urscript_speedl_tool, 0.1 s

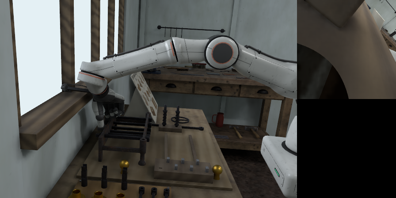R -154 399 1023, 8 99 8, 16 -9 98, 10, tips 24 45 154, 25 90 157, 9 62 105, -14 57 93, -31 55 85. Base. Camera 481, 1 26 97, 100 -5 0

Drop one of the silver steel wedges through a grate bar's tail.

speedl(in_tool([-0.010, 0.012, -0.114, 0.00, 0.00, 0.00]), a=5)
rq_move(236)
set_thumb([0.000, 0.000, 0.000])
set_index([0.000, 0.000, 0.000])
set_middle([0.000, 0.000, 0.000])
set_ring([0.000, 0.000, 0.000])
set_little([0.000, 0.000, 0.000])
set_base([0.000, 0.000, 0.00])
